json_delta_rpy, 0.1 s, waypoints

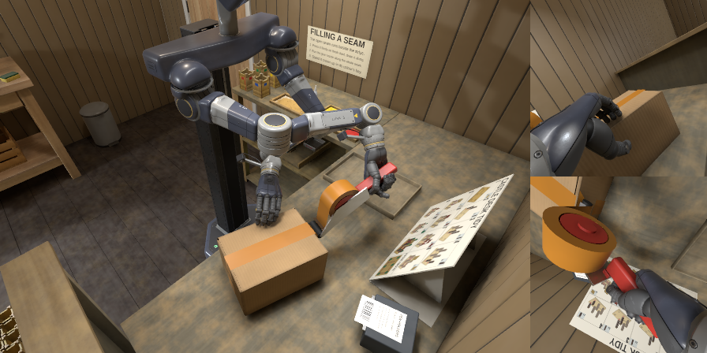R 677 -24 250, 88 -47 -10, -14 -5 -99, 0, tips 43 71 88, 22 55 124, 7 28 79, -9 27 78, -19 29 76. L 399 -271 142, 24 -55 -80, -61 55 -57, 48, tips 15 -15 125, 21 -78 125, 4 -79 125, -13 -80 122, -27 -81 109. Base. Camera 833 -681 862, -52 53 -67, 74 68 -3

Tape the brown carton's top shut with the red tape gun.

{"right": {"position": {"x": -0.1, "y": -0.6, "z": -7.6}, "rotation": {"roll": -1.2, "pitch": 1.1, "yaw": 0.0}, "thumb": {"thumb_x": -2.6, "thumb_y": 14.7, "thumb_z": -21.4}, "index": {"index_x": 0.0, "index_y": -1.7, "index_z": 0.4}, "middle": {"middle_x": -0.5, "middle_y": -0.4, "middle_z": -5.2}, "ring": {"ring_x": -0.6, "ring_y": -1.3, "ring_z": -5.5}, "little": {"little_x": 1.2, "little_y": -0.7, "little_z": -5.5}}, "left": {"position": {"x": -0.7, "y": 0.1, "z": -11.7}, "rotation": {"roll": 1.3, "pitch": 1.9, "yaw": 0.4}, "grip": 0.35, "index": {"index_x": 0.0, "index_y": 0.2, "index_z": 0.0}, "middle": {"middle_x": -0.1, "middle_y": 16.0, "middle_z": -3.1}, "ring": {"ring_x": -0.5, "ring_y": 0.9, "ring_z": 0.3}, "little": {"little_x": 0.0, "little_y": 0.4, "little_z": -0.4}}, "base": {"forward": 0.1, "left": 0.2, "turn_left": 0.0}}
